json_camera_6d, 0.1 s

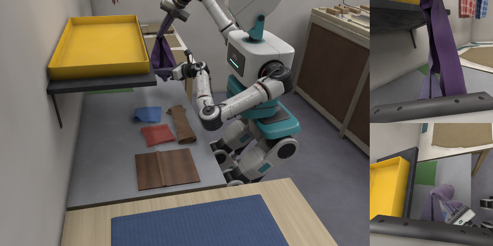R -115 -420 1359, -52 58 62, 85 34 40, 3. L -147 -260 1460, -87 -6 49, 45 -48 75, 2. Base. Camera 756, 1 -83 -56
{"right": {"position": [-0.115, -0.420, 1.359], "rotation": [-0.018, -0.740, 0.672, 0.852, 0.341, 0.398], "gripper": 0.003}, "left": {"position": [-0.147, -0.260, 1.460], "rotation": [-0.186, -0.877, -0.444, 0.453, -0.477, 0.753], "gripper": 0.002}, "base": [0.000, 0.000, 0.000]}

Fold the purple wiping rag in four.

{"right": {"position": [-0.112, -0.427, 1.370], "rotation": [-0.123, -0.753, 0.646, 0.841, 0.267, 0.471], "gripper": 0.000}, "left": {"position": [-0.138, -0.258, 1.452], "rotation": [-0.214, -0.907, -0.364, 0.484, -0.422, 0.767], "gripper": 0.001}, "base": [0.000, 0.000, 0.000]}
